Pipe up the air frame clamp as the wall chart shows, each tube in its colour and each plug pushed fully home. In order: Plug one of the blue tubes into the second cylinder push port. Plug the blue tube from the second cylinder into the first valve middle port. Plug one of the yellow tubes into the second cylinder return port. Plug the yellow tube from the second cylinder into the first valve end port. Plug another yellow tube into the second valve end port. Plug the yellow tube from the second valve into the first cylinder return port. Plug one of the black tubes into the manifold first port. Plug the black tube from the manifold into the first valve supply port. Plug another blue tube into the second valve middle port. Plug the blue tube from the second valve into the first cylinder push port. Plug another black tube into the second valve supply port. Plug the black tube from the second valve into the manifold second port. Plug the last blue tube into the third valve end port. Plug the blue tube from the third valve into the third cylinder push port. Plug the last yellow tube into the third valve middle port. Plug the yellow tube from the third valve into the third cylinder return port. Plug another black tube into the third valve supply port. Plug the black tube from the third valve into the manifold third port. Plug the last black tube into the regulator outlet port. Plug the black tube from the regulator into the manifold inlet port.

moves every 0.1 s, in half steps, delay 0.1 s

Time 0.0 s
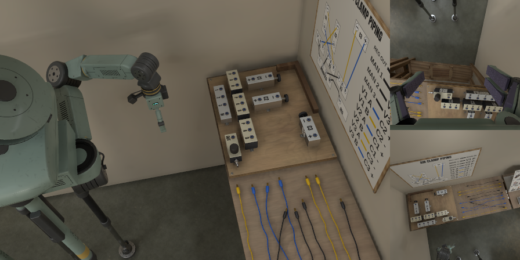C553 R440769475500600500478500597120e359736503

hold
B501498501
B504494504
B509487509
B513480513
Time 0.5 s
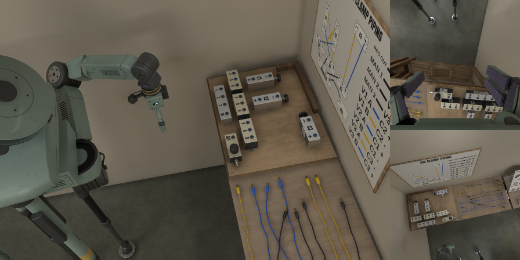C553 R440769474500600500477500597120e359736502

B517474517
B521468520
B524464523
B526461525
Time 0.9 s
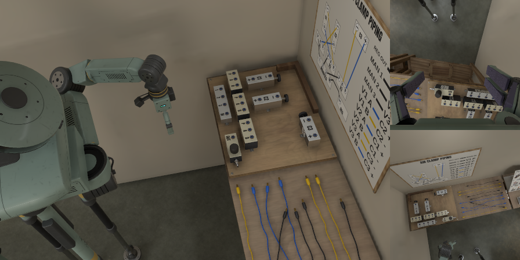C553 R447769471500600500472500596120e363736495

B527459526
B528458527
B528458528
B527459527
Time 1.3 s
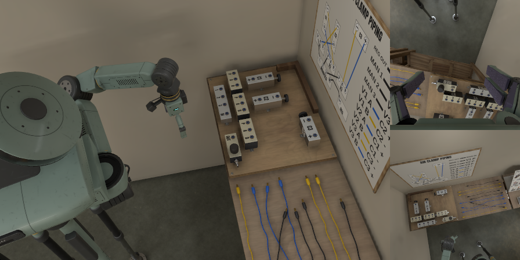C553 R457769466500600500465500594120e372736484

B525462525
B523465523
B520470520
B517475516
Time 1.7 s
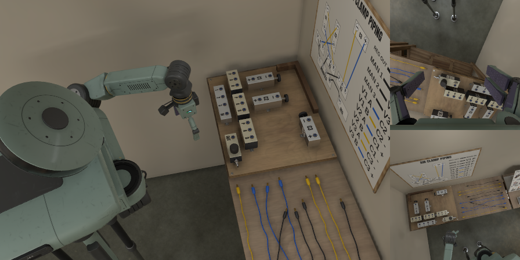C553 R467769462500600500458500591120e380736474

B513481512
B508487508
B504494504
hold
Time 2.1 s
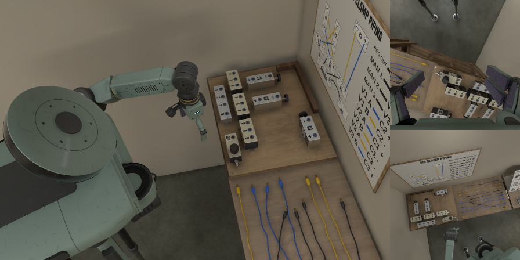C553 R471769461500600500455500589120e385736469

hold
hold
hold
R525512488500498500460
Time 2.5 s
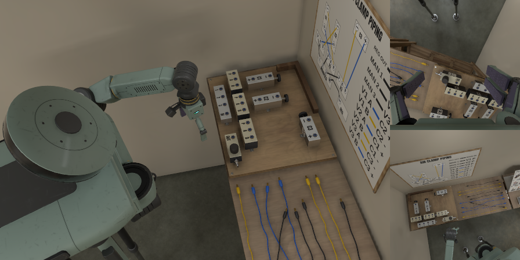C553 R471769461500600500455500589120e386736469

R556526476500492500460
R591542461500476500460e587486532
R613550452502458498460e611484534
R626556444502442498460e631492534
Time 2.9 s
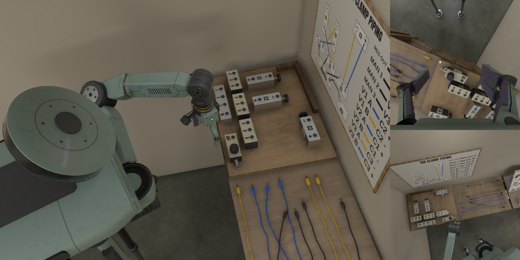C553 R484775455500600500445500584101e395734473

R632558442504430496460e649514535
R632560442504426496460e655530529
R630562444504424496466e651524511
R626570446504426496500e650536499
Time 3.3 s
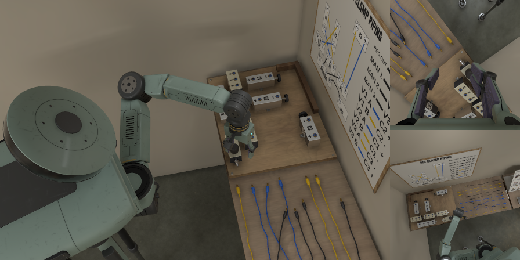C553 R511787444500600503412499548064e426735479

R625578449504430496500e641540487
R607582456502444496500
R592582463502456498500
R564568473502474498500
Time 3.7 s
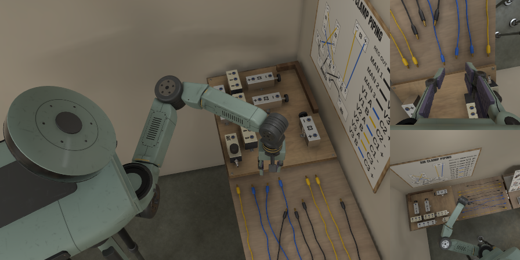C553 R537805433499600505400499502044e459743476

R543554483502488498500
R520528493
hold
hold
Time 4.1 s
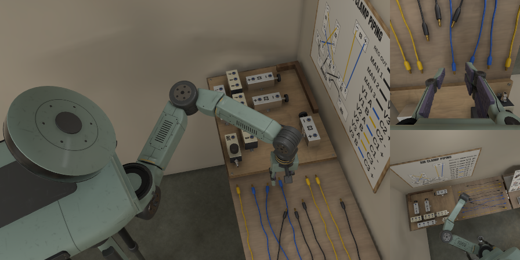C553 R543812431499600505400499496044e466746474

R500500500
R502504500500500498475
R502518498500496498500
R504536498500490500500
